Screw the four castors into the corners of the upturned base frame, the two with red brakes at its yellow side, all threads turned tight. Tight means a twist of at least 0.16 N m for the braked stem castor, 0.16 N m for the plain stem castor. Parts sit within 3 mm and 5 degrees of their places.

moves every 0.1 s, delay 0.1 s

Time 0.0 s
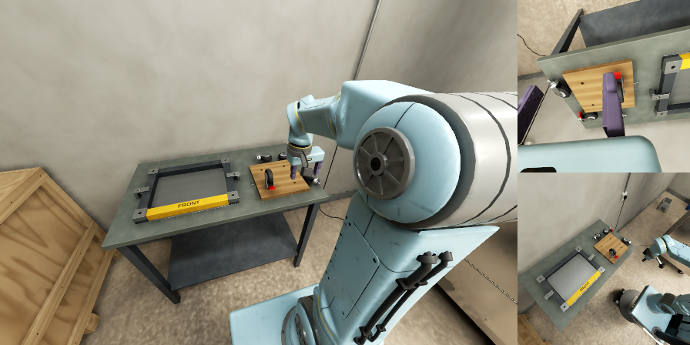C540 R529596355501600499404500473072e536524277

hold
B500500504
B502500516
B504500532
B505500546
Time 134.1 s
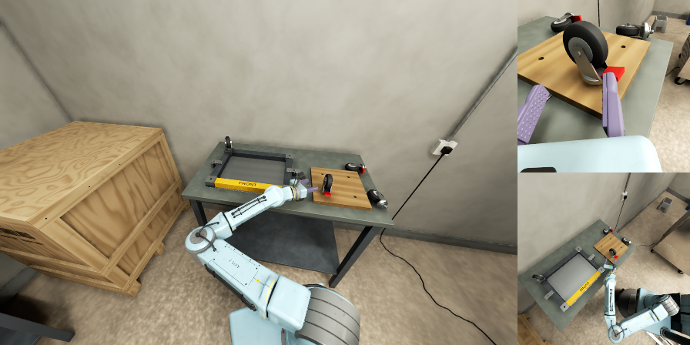C539 R567640388595503530530479407065e453644324

R509503499
hold
hold
R510499504501500500500
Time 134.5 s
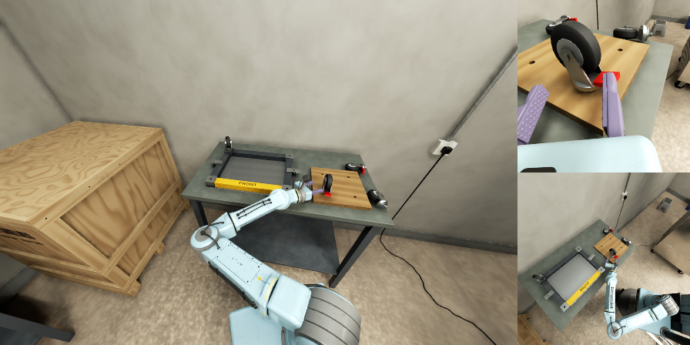C539 R571641388595501530529479407065e456646327

R520498507501501500500
R526499508
R525499508
R521499507
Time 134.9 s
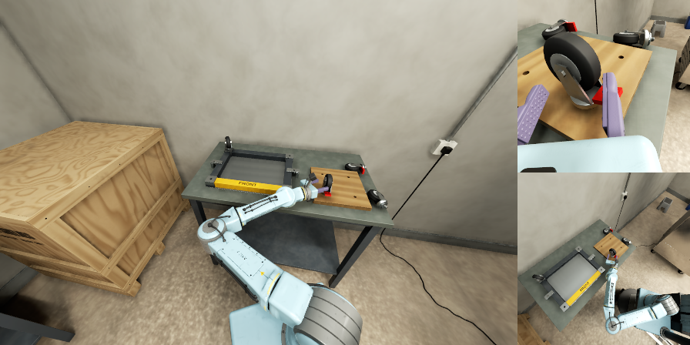C539 R580641391596501529528480406065e460645333

R516500505
R508500503500500500500
R502501503
hold
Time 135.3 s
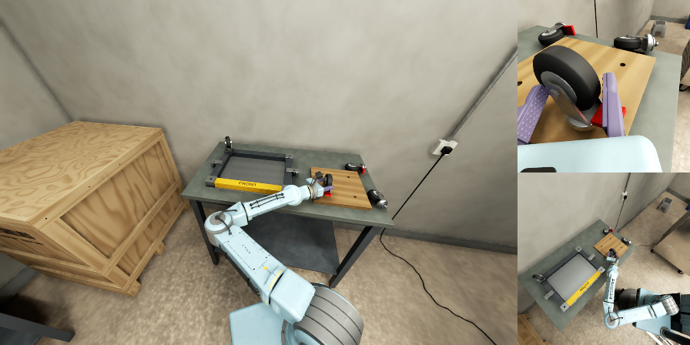C540 R585641393596501529528480406065e465643339

hold
hold
R500500500500500500460
R500500500500500500460
R500500500500500500460
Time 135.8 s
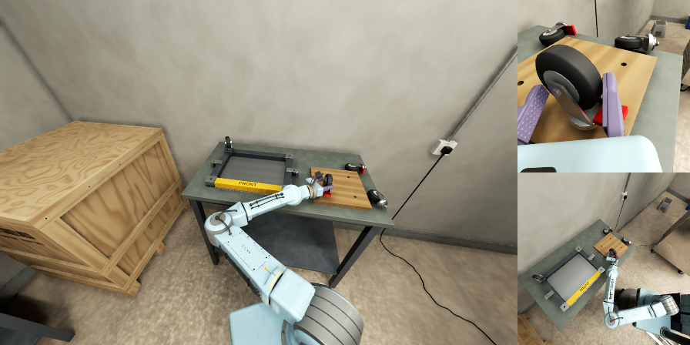C540 R585641393596501529528480406064e465643339

R500500500500500500460
R500500500500500500490
R500500500500500500490
R500500500500500500490
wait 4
R498487500
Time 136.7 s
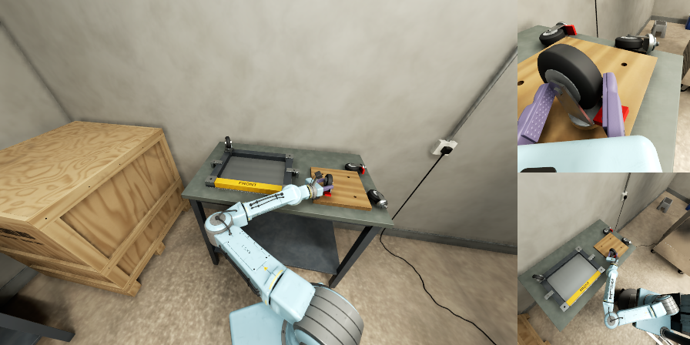C540 R585641393596501529528480406056e465643339

R494475500500498500500
R480468501501492500500
R464468502501486500500
R450475501501482500500
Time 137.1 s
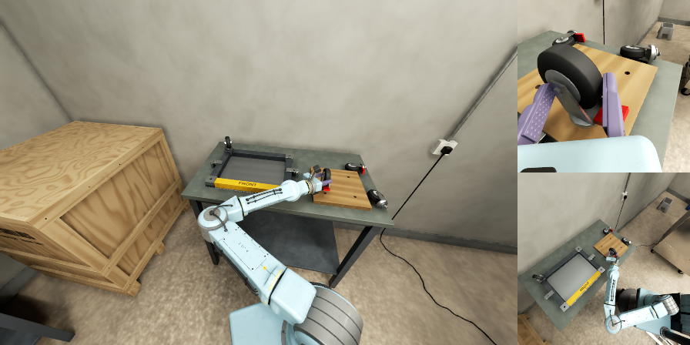C540 R579631393593501537536480409056e462633337

R441483501501479500500e471454456
R437490502500476500500e474456453
R436493502500474500500e480460454
R435496502500472500500e486462457
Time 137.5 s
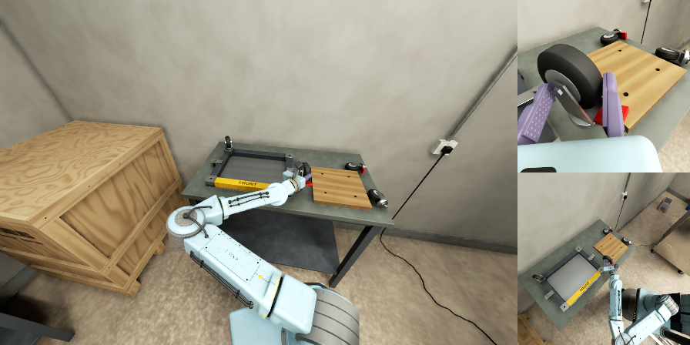C540 R554624394576502565564480426056e449612319

R435498501501472500500e490468461
R438499501501473500500e495472468
R438499501500472500500e498475473
R440499501500472500500e500479479
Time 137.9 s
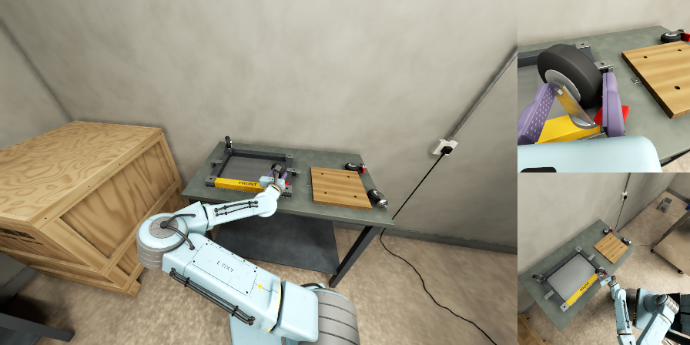C540 R526624394543502590589480459056e445597302

R440500501501472500500e501483484
R438500500501471500500
R439500499500471500500
R438499498500472500500
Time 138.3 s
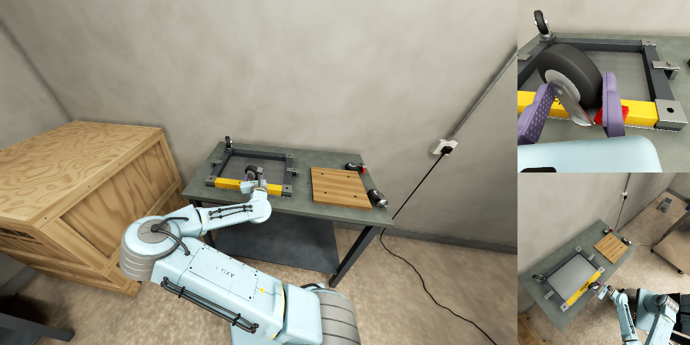C540 R500623394502502600598480499056e445589294

R436500498501472500500e505488498
R436500498501472501500e505489501
R436500497500473501500e504493502
R434501496500474500500e503496502
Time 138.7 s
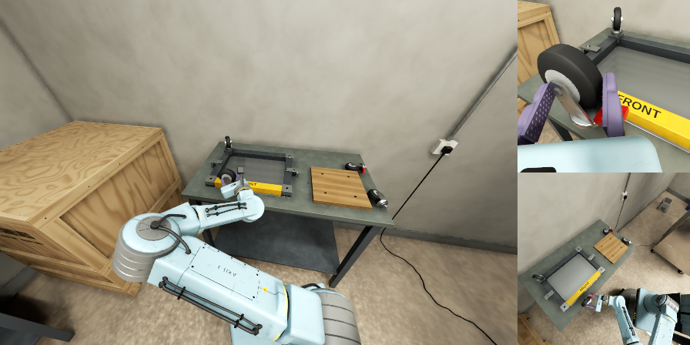C540 R472623393461501592590480539056e446584291

R434503497501475500500
R440505499500479500500
R446507502500482500500
R464509511500488501500
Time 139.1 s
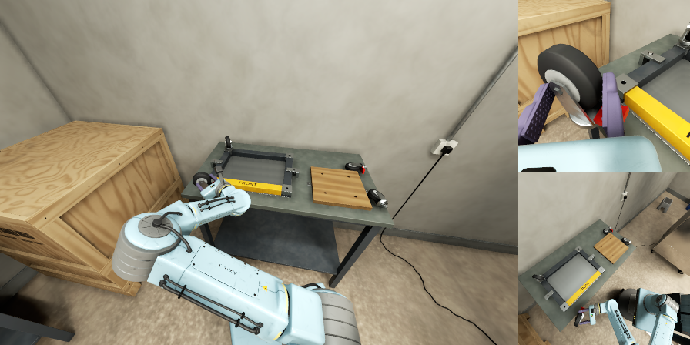C540 R444625391432501573572479567056e447583292

R481512518500493501500
R493508514
hold
hold
